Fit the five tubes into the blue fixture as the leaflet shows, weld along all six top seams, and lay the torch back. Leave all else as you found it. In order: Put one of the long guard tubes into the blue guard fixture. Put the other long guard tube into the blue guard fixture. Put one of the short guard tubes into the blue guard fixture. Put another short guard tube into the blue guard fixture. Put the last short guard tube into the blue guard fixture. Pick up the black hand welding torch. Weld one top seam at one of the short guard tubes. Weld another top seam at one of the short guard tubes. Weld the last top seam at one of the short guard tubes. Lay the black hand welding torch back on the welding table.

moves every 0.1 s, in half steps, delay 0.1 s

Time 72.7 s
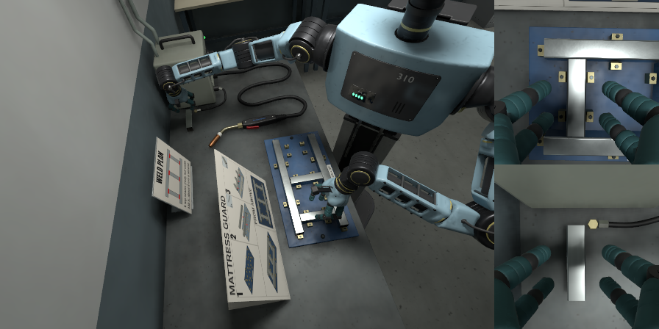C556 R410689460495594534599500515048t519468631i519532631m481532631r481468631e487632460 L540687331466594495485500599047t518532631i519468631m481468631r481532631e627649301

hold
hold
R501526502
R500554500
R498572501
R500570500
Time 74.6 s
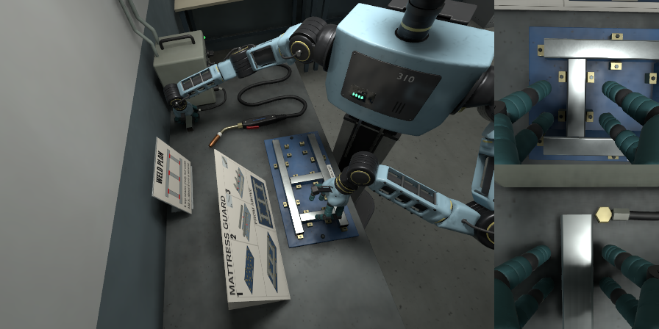C556 R409709460495594534599500515048t519468631i519532631m481532631r481468631e485636454 L540687331466594495485500599047t518532631i519468631m481468631r481532631e627649301

Rt500512500i500488500m500488500r500512500
Rt500502500i500497500m500497500r500503500
Rt500506498i500490498m500490498r500509498
Rt500512496i500483494m500483494r500517494
R503494500t500515494i500478491m500477491r500522491
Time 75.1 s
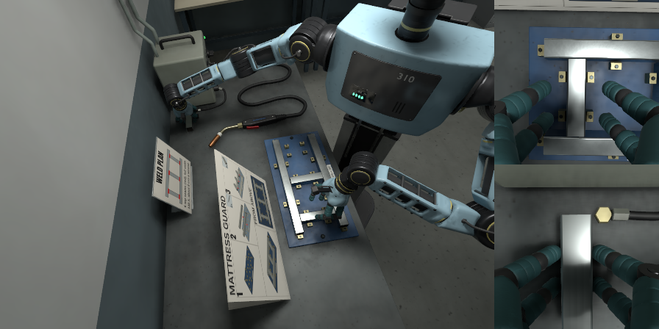C556 R409709460495594534599500515026t519479631i519521631m481521631r481479631e485636454 L540687331466594495485500599047t518532631i519468631m481468631r481532631e627649301

R503472500t500514495
R504444499500498500500
R508412494500490500500r500520492
R513392483500482500500e515468548
R528392460500472500500e524478547
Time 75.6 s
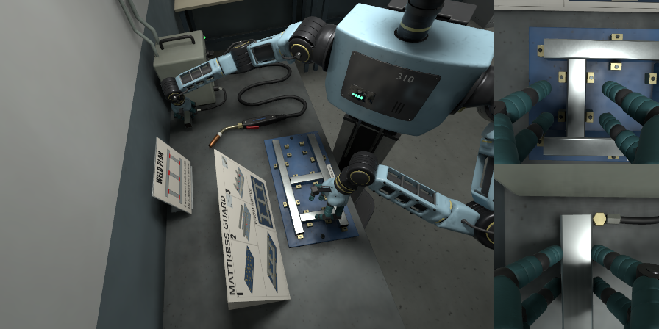C556 R409699459493594534598500518024t519480630i519520631m481521631r481480630e486633458 L540687331466594495485500599047t518532631i519468631m481468631r481532631e627649301

R543406434499464498500
R555430410500460497500
R563454397500460497500
R567472389500460497500
R569486388499460498500
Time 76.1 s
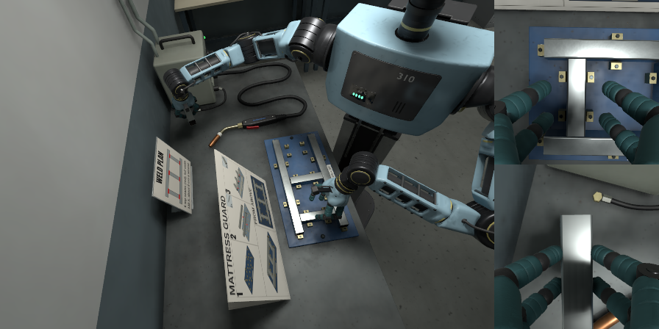C556 R419683443485594531590500543024t519480630i519520630m481521631r481480630e492631466 L540687331466594495485500599047t518532631i519468631m481468631r481532631e627649301

R570494386499460498500
R570496386499460498500
R569496385499460498500e485500486
R569498388499460498500
R563498399499462498500
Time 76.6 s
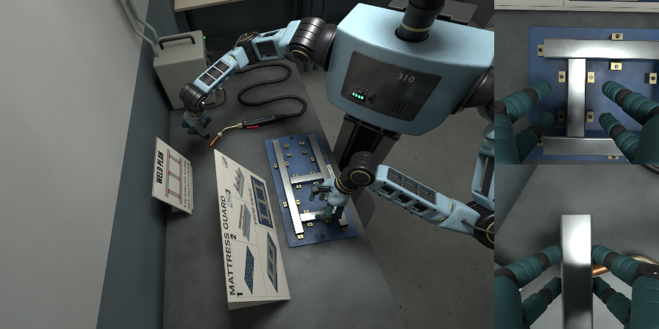C556 R434682416475594525571500570024t519480630i519520630m481521631r481480630e490631465 L540687331466594494485500599047t518532631i519468631m481468631r481532631e627649301

R551498418499468498500
R534498448497478500500
hold
hold
hold
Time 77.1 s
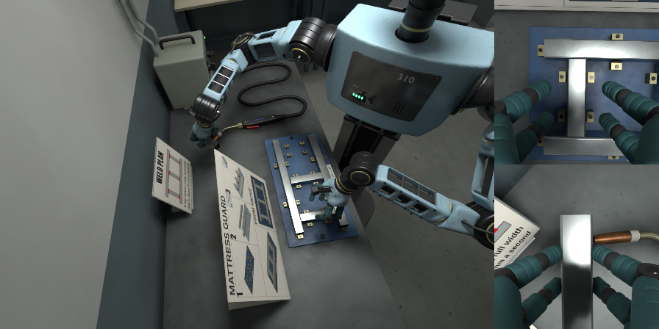C556 R440682405472594521560500580024t519480630i519520630m481521631r481480630e488630463 L540687331466594495485500599047t518532631i519468631m481468631r481532631e627649301

R503498500499500498500
hold
hold
B498501497
R503496500 B493503490
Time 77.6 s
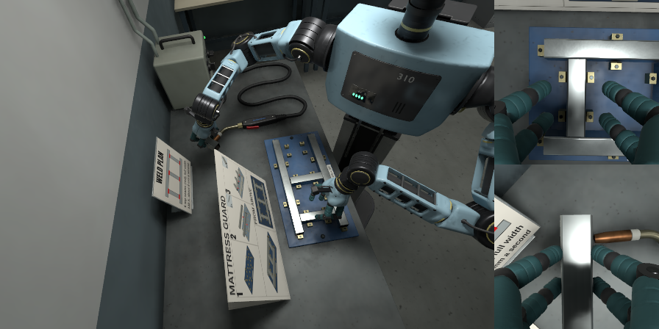C556 R440682405473594520560500580024t519480630i519520630m481521631r481480630e488630463 L540687331466594495485500599047t518532631i519468631m481468631r481532631e627649301

B485507479
B477511467
B469514456
B463517446
B458520438
